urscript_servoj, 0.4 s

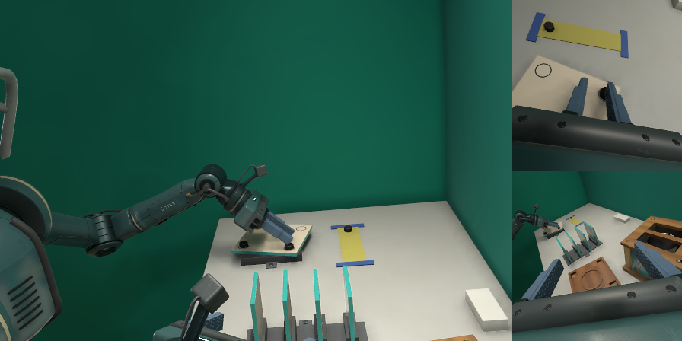R joints 23 45 31 114 -81 89 -20, 435 -337 232, 63 72 -29, 74 -67 -5, 110. L joints 39 49 -22 97 -123 66 3, 608 320 51, 71 -24 -66, -32 -95 0, 28. Torso joints 249. Base. Camera 358 -950 625, 15 94 -31, 98 -19 -11
servoj([0.3974, 0.7913, 0.5396, 1.9816, -1.4132, 1.5459, -0.3563]) # right
rq_move(0) # right
servoj([0.6795, 0.8482, -0.3876, 1.6844, -2.1525, 1.1511, 0.0522]) # left
rq_move(190) # left
set_torso([0.249])
set_base([0.000, 0.000, 0.0000])

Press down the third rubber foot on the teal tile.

servoj([0.3988, 0.7921, 0.5387, 1.9811, -1.4130, 1.5459, -0.3555]) # right
servoj([0.6953, 0.8453, -0.3947, 1.6811, -2.1567, 1.1684, 0.0592]) # left
